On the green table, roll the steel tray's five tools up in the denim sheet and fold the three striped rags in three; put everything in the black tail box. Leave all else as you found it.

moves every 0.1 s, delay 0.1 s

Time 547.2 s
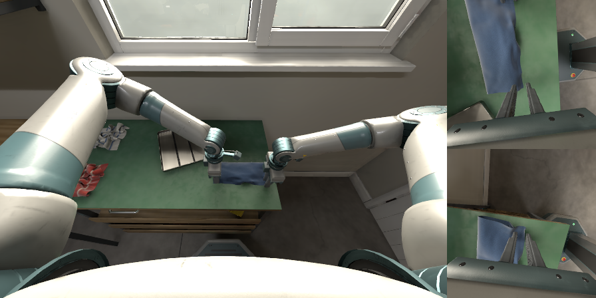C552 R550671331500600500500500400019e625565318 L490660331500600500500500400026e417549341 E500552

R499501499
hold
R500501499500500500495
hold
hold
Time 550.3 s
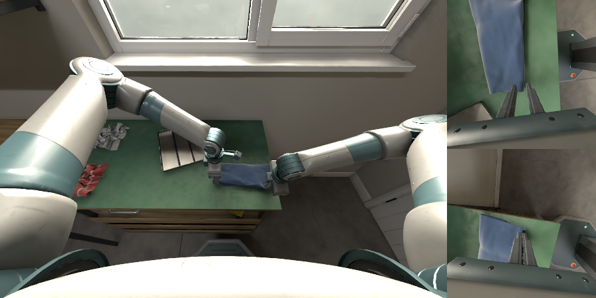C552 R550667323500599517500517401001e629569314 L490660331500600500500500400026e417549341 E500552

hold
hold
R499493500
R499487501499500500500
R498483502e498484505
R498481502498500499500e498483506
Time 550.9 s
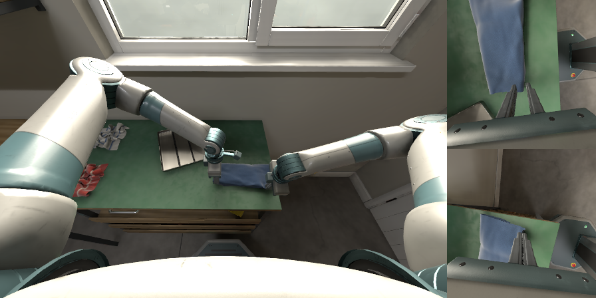C552 R550665324500599517500517401001e629567315 L490660331500600500500500400026e417549340 E500552

R498481502498500499500e498484505
R498482502e499485504
R499487501e500490502
hold
hold
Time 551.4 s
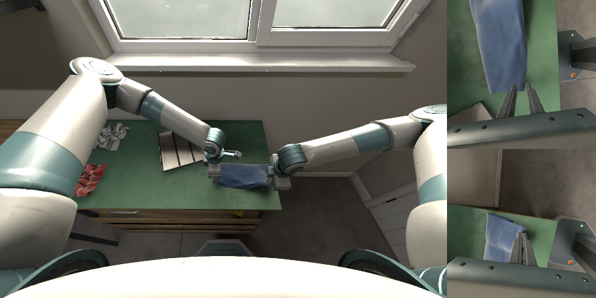C552 R550659325500599515500515401001e629562316 L490660331500600500500500400026e417549340 E500552

R499498499
hold
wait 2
L508500496
L517500493500500500497
L527501489
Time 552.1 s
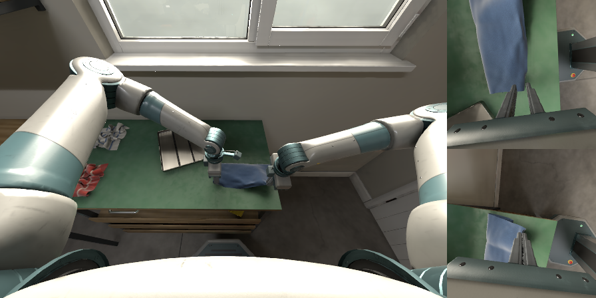C552 R550658324500599515500515401001e629562316 L490660331500600500500500400026e418549341 E500552

L533503488501500500500
L533507488
L529511490
L521517494
L514522496500500500500e519518500
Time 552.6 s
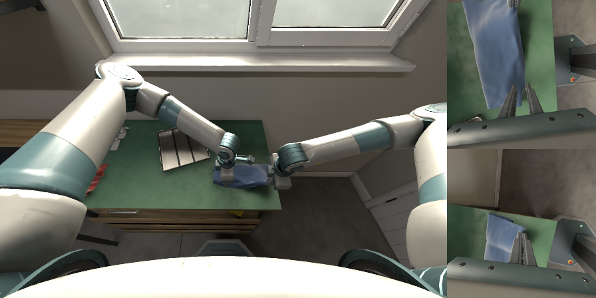C552 R550658324500599515500515401001e628562316 L502662327500600500500500400023e430553342 E500552

L507522497
L502518498
L501511499
hold
L499501499
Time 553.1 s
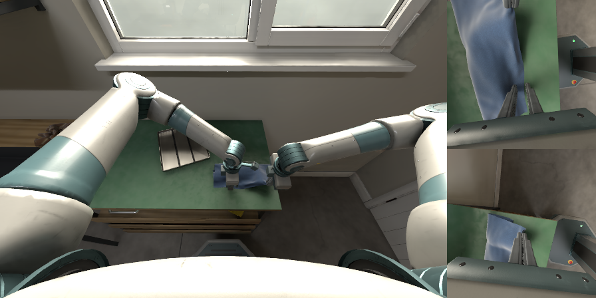C552 R550658324500599515500515401001e629562316 L506670326500600500500500400023e435559342 E500552

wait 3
L499500499
L499501499
hold
hold
L499501499500500500495
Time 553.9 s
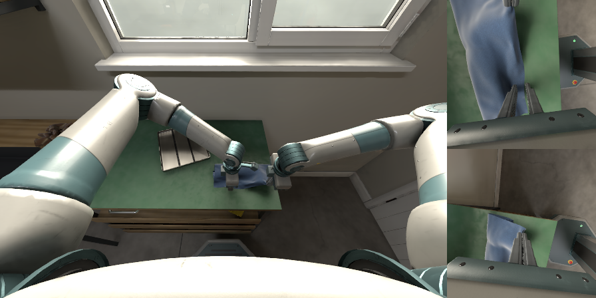C552 R550658325500599515500515401001e629562316 L506671326500600500500500400023e435560342 E500552

L499501500
L499501501500500500496
hold
L499501501500500500493
L499501501500500500493
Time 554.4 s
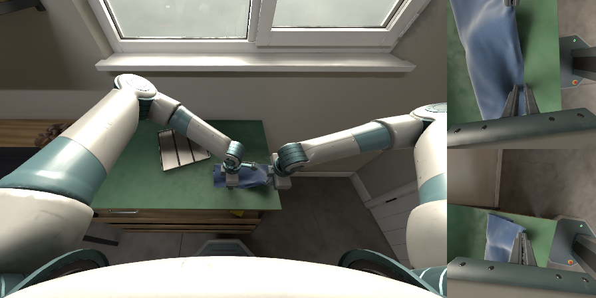C552 R550658325500599515500515401001e629562316 L506671327500600500500500400006e435560342 E500552

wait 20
L499502501
hold
hold
L499501501
hold
hold
hold
L499502501
hold
hold
L499501501
hold
hold
hold
L499502501
hold
hold
L499501501
hold
hold
hold
L499502501
hold
hold
L499501501
hold
hold
hold
L499502501
hold
hold
hold
hold
R499497500499500500500 L499496501502500500500
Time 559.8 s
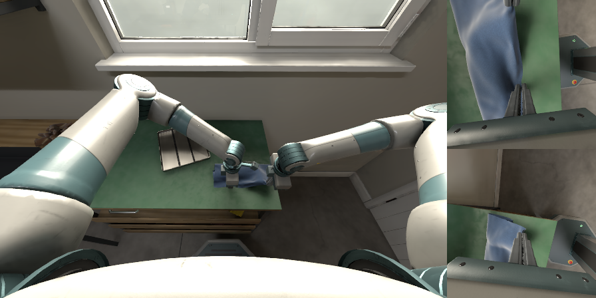C552 R550658325500599515500515401001e629562316 L506671327500600500500500400005e435560342 E500552

R499495501 L499490501503500500500
R499491503 L499482501505500500500
R500488504 L499474501506500499495
R500486505501499500500 L499470502507500499500
R499484507 L499469504507500500500
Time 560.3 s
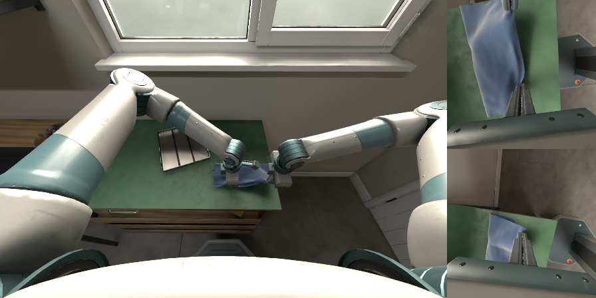C552 R550655326500599514500514401001e629559316 L506664327500600506500506400002e435554342 E500552

R499483509502500500500 L500469506506500500500
R499483510 L500469509506500500500
R499483511502500500500 L500469511506500500500e502474499
R499482512502500500500 L500471512506500500500e501474499
R499481514503500500500 L500472513507500500500
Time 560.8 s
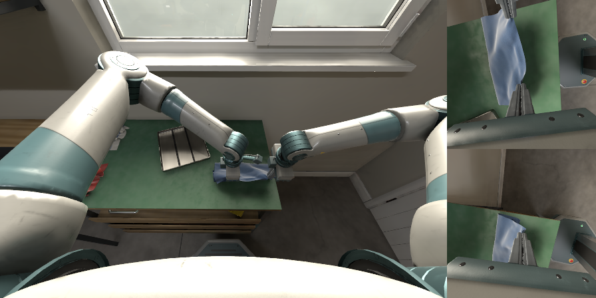C552 R550649330500599516500516401001e630555316 L506652331500599514500514401002e435546342 E500552

R499481516504500500500 L499474515506500500500
R499481519505500499500 L499476518506500500500
R499481521505500499500 L499478521506500500500
R499482522505500500500e498486501 L499481521505500500500
R499484520505500500500 L499484520505500500500
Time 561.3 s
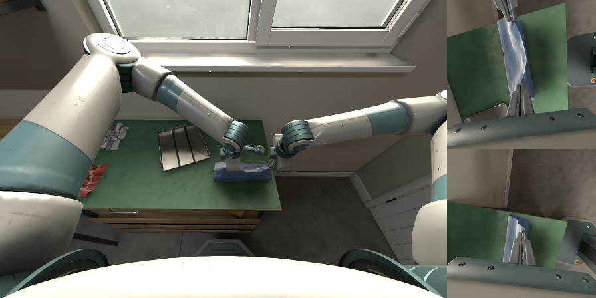C552 R550642337500598521500521402001e630551316 L506643338500598522500522402002e434538342 E500552

R499487516 L499487517504500500500
R499490512503500500500 L499491513503500500500
R499493508 L499494508
hold
hold
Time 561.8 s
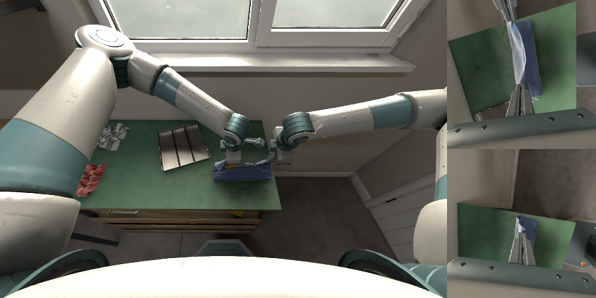C552 R550638343500597525500525403001e630547316 L506639344500597526500526403002e433534341 E500552

hold
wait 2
R499498499 L499497499
R499495500 L499494500
R499492501 L499490501
R500490502 L499488501
